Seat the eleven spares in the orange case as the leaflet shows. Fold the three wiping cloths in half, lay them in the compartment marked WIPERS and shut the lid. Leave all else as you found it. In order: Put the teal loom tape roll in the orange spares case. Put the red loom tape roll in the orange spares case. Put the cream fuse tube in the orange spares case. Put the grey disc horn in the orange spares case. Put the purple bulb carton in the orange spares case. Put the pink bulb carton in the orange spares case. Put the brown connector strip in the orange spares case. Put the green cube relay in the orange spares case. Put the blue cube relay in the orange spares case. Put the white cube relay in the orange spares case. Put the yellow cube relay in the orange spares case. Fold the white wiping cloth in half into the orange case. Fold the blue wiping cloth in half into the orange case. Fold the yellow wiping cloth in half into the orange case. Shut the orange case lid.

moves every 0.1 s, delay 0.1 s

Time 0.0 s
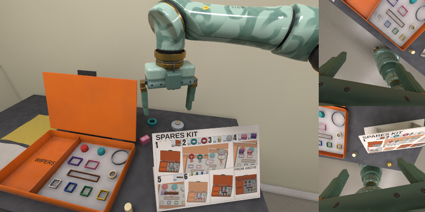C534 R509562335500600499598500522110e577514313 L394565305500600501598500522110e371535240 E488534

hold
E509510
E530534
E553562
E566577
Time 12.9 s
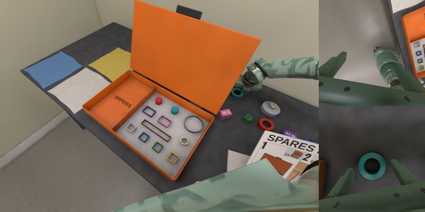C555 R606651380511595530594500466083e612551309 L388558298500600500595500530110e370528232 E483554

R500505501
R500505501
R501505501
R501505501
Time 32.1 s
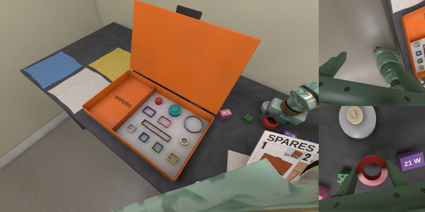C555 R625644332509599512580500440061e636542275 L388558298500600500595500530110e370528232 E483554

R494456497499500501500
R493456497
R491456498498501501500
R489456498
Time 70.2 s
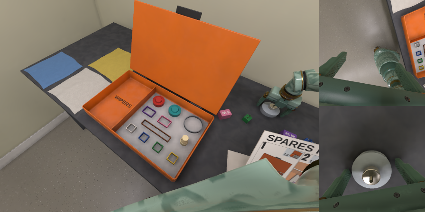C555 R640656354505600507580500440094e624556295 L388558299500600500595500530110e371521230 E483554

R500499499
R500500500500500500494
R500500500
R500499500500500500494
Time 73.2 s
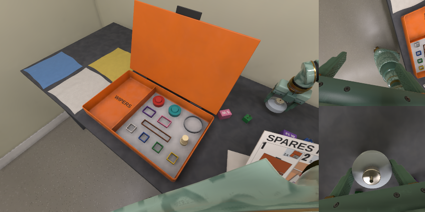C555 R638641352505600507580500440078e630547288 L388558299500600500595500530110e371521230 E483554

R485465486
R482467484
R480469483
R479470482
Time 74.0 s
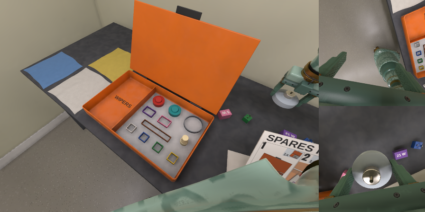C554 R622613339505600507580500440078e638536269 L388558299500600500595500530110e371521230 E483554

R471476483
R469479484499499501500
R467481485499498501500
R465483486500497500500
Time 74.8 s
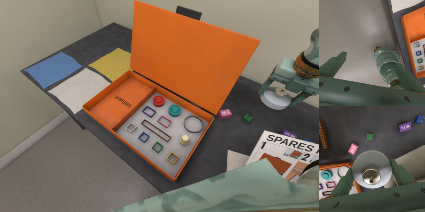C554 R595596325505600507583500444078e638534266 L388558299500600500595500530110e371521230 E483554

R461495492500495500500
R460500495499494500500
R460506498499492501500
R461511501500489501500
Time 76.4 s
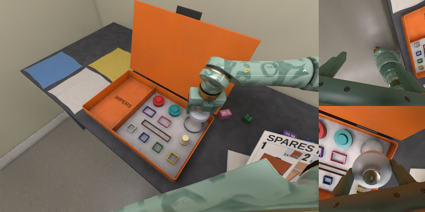C555 R542627331501600508600500494078e611558309 L388558299500600501595500530110e371521230 E483554

R502532505
R502527503
R502520501
R502513500
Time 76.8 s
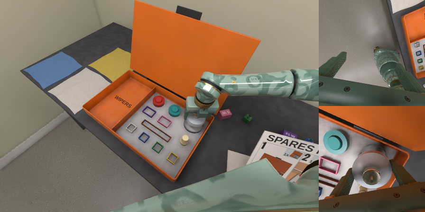C555 R542642333500600507600500498078e608564309 L388558299500600500595500530110e371521230 E483554

R502506500
hold
R500499500
hold
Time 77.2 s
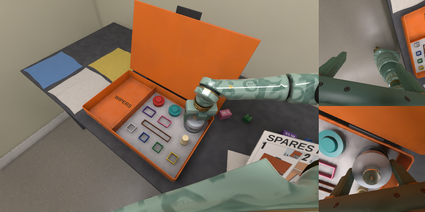C555 R543646334500600508600500498078e607566308 L388558299500600500595500530110e371521230 E483554

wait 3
R500500500
R500502500
R500503499
R501503500
R501504500
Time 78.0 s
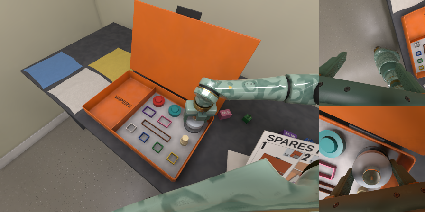C555 R543647334500600508600500498078e607566308 L388558299500600500595500530110e371521230 E483554

R500504500
R500503499
R500503499
R500504500
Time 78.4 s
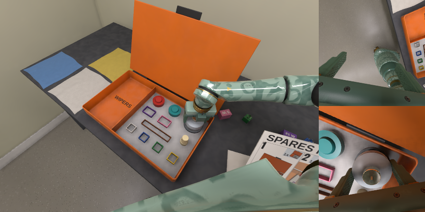C555 R543649334500600507600500498078e606567308 L388558299500600500595500530110e371521230 E483554

R500504500
R500503500
R500503500
R500503500
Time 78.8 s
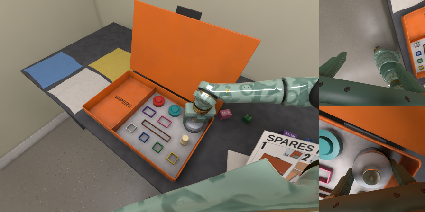C555 R543651334500600507600500498078e606568308 L388558299500600500595500530110e371521230 E483554

R501503499
R501503499
R500503500
R500504500
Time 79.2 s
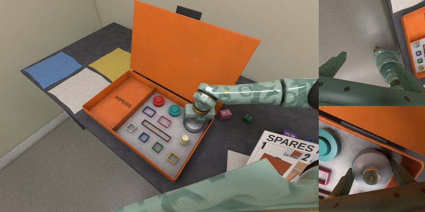C555 R543653334500600507600500498078e606569308 L388558299500600500595500530110e371521230 E483554

R500499500
hold
hold
R500499499
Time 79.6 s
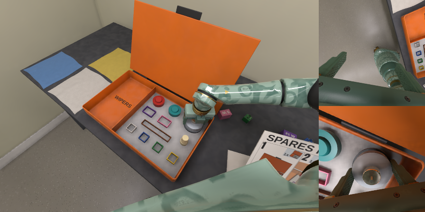C555 R543653334500600507600500498078e606569308 L388558299500600500595500530110e371521230 E483554

hold
hold
R500500500500500500510
R500500500501500500508
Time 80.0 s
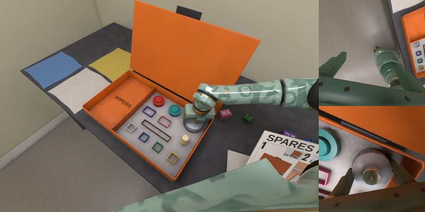C555 R543653334500600507600500498078e606569308 L388558299500600500595500530110e371521230 E483554

hold
hold
hold
hold
R500493499
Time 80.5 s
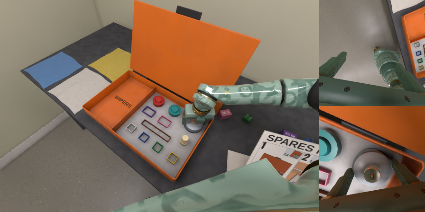C555 R543653334500600508600500498086e606569308 L388558299500600500595500530110e371521230 E483554

R500486499
R499478499
R499472498
R500464496499501500500
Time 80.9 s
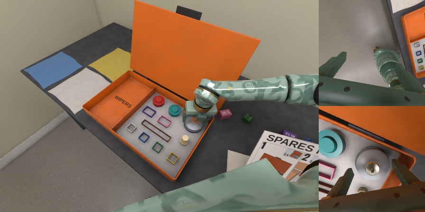C555 R543645334500600508600500498086e607566308 L388558299500600500595500530110e371521230 E483554

R502459494499503500500
R503457491498505500500
R505457489498506500500
R510458488498507500500
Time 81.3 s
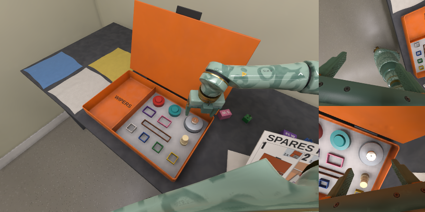C555 R543627331500600507600500493086e611558308 L388558299500600500595500530110e371521230 E483554

R515461488497508500500
R523465488497509500500
R529468489498511500497
R534472491498511501500
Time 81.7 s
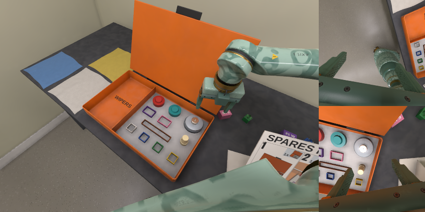C555 R552611326501600504598500480085e619550303 L388558299500600500595500530110e371521230 E483554

R537475492498511501500
R538477492498511500500
R538478493498511500500
R539480494498511500500
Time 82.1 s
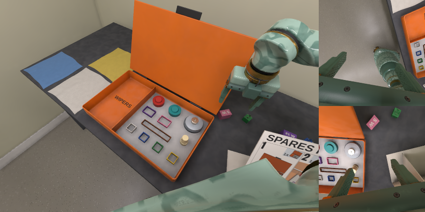C554 R568599322500600502593501464083e630542289 L388558299500600500595500530110e371521230 E483554

R541484494498510500496
R543490495499507500500
R543495497500504500495
R544500499
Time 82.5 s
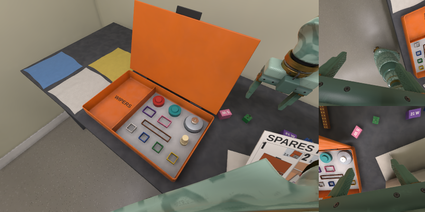C554 R586594320499600500588501452083e637535271 L388558299500600501595500530110e371521230 E483554

R544504500500501499500e504494472
R544506500e502496477
R544507501500501499496e501494481
R544508500e500495485
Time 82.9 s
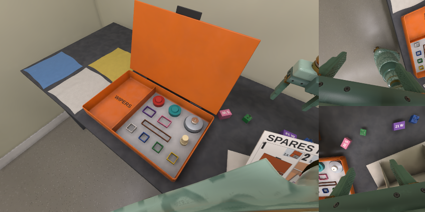C555 R606595321499600500587500451074e639532258 L388558299500600501595500530110e371521230 E483554

R543510499500501499500e500498487
R541514499
R539520498500501500497
R535526497
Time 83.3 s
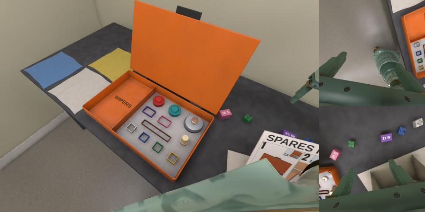C554 R624601320500600499586500450071e639530252 L388558299500600501595500530110e371521230 E483554

R531530496500501499500
R525534495e501509502
R521537495501501499497
R516540497
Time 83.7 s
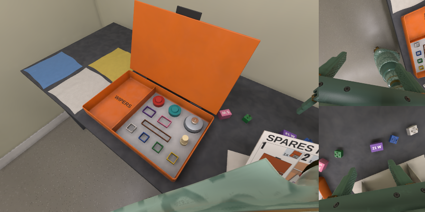C554 R637616319500600499586500449068e639532252 L388559299500600501595500530110e371521230 E483554

R511541497500501500500
R506536498
R503530499
R501522500
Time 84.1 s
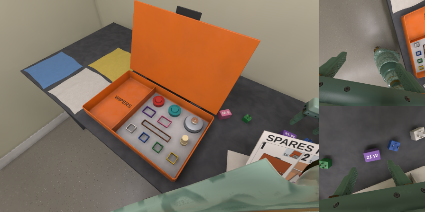C555 R642633318499600499585500448068e639536258 L388559299500600501595500530110e371521230 E483554

R501515500
R500508499
hold
hold
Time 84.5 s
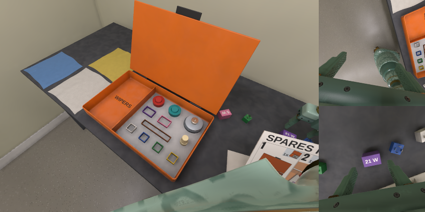C555 R642639318500600499585500448068e639538262 L388559299500600501595500530110e371521230 E483554

hold
R500504500500500500497
R501509501501500500495
R501515501
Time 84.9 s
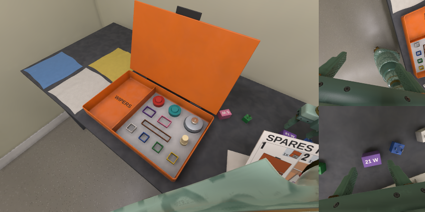C554 R642640318500600500585500448063e639538263 L388559299500600501595500530110e371521230 E483554

R500520500
R500521501500499499500
R501520501
R500516500
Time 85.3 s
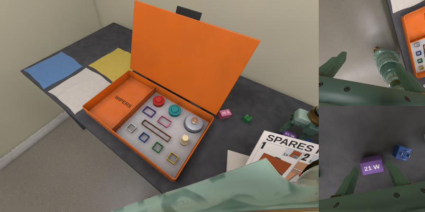C554 R642649318500600500586500448063e638540268 L388559299500600501595500530110e371521230 E483554

R500511499
R501506499
hold
hold
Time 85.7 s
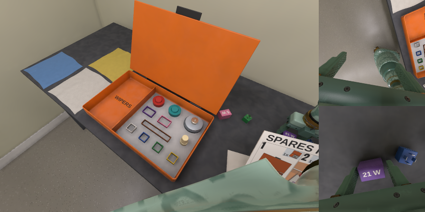C554 R642653318500600500586500448063e637542273 L388559299500600501595500530110e371521230 E483554

hold
R500499500500500500497
R500499500500500500496
R500500500500500500497
hold
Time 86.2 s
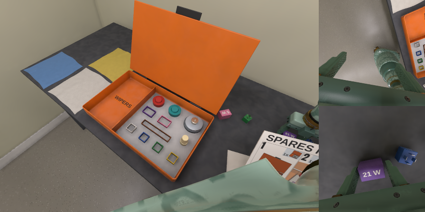C554 R642653318500600500586500448057e637542273 L388559299500600501595500530110e371521230 E483554

R500500499500500500497
hold
R500499500501500500497
hold
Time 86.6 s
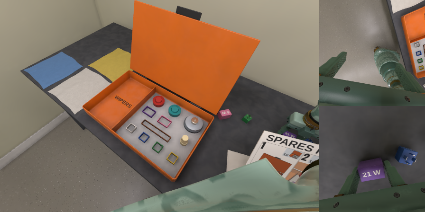C554 R642653318500600500586500448051e636542273 L388559299500600500595500530110e371521230 E483554

R500500500500500500497
hold
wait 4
R499498499
R499495499
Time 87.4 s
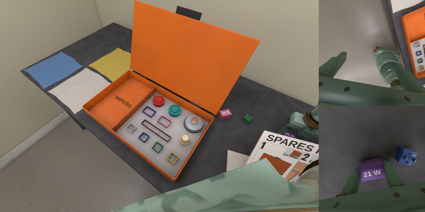C554 R642653318500600501586500448049e637542273 L388559299500600501595500530110e371521230 E483554

R500491500
R501489500
R501489500
R499489500
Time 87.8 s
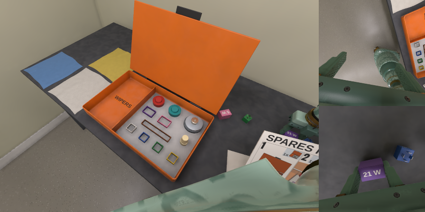C554 R642650318501600501586500448049e637541270 L388559299500600500595500530110e371521230 E483554

R500491500
R500493500
hold
hold
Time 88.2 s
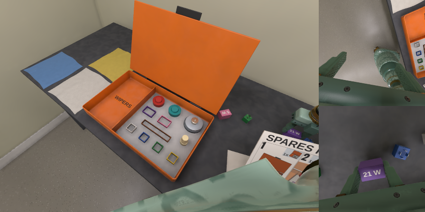C554 R642646318500600501586500448049e638539267 L388559299500600500595500530110e371521230 E483554

hold
R500493499
R500485499
R500478499
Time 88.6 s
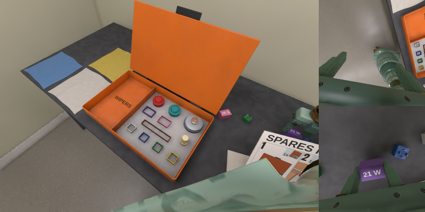C555 R642645318501600501586500448049e638539266 L388559299500600500595500530110e371521230 E483554

R499471500
R496463500e502492480
R492458501e501491479
R487456502500501501500e501492482
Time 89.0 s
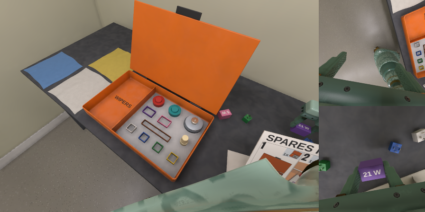C554 R642632318501600501586500448049e639535258 L388558299500600500595500530110e371521230 E483554

R483457503
R478460504499501500500
R473464505499501500500
R469467506
